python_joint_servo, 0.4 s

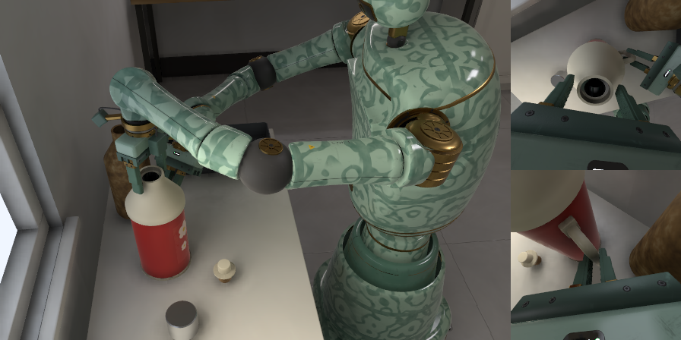R joints 74 15 -69 82 -139 63 -14, 621 58 840, 38 58 -72, 84 -54 0, 13. L joints 112 20 -88 62 -129 123 151, 629 156 993, 0 2 -100, -48 -88 -1, 72. Torso joints 231. Base. Camera 441 942 1688, -3 -75 -66, -100 4 0
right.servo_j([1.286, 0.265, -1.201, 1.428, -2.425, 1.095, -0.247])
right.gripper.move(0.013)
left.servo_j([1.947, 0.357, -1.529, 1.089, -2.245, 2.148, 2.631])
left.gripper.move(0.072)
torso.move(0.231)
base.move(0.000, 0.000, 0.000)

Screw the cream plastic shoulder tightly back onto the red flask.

right.servo_j([1.284, 0.266, -1.202, 1.430, -2.430, 1.090, -0.247])
right.gripper.move(0.000)
left.servo_j([1.948, 0.358, -1.530, 1.093, -2.245, 2.148, 2.631])
left.gripper.move(0.017)
